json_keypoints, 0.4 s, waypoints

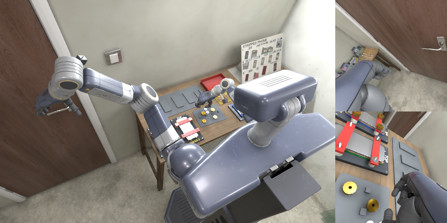R 501 -202 911, 0 0 -100, 38 93 0, 15, tips 18 26 107, 17 68 108, 6 44 74, -10 40 66, -22 39 59. L 423 527 1367, 0 0 -100, -59 -80 0, 96, tips 15 12 123, 21 -106 124, 4 -106 125, -13 -107 122, -28 -104 102. Base. Camera -95 392 1919, 53 -29 -80, -44 -90 4
{"right": {"points": [500.6, -202.5, 1030.7, 494.4, -218.6, 910.6, 507.8, -185.8, 910.7], "thumb": [17.7, 25.6, 106.7], "index": [17.3, 68.1, 108.1], "middle": [6.3, 43.8, 74.0], "ring": [-10.0, 40.0, 66.1], "little": [-21.7, 39.1, 59.4]}, "left": {"points": [422.8, 527.6, 1487.3, 388.4, 480.7, 1367.4, 457.2, 574.0, 1367.2], "thumb": [15.1, 12.0, 123.1], "index": [21.1, -105.7, 124.2], "middle": [4.0, -106.2, 125.3], "ring": [-12.5, -106.9, 121.5], "little": [-28.1, -104.4, 102.2]}, "base": [0.0, 0.0, 0.000]}

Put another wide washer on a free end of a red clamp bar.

{"right": {"points": [509.5, -244.1, 1008.2, 507.9, -261.0, 888.1, 510.9, -225.6, 888.4], "thumb": [17.6, 25.4, 106.7], "middle": [6.3, 43.9, 73.6], "little": [-21.5, 39.1, 59.5]}, "left": {"points": [423.0, 527.4, 1487.3, 388.5, 480.5, 1367.4, 457.3, 573.8, 1367.2]}, "base": [-0.1, 0.0, 0.000]}
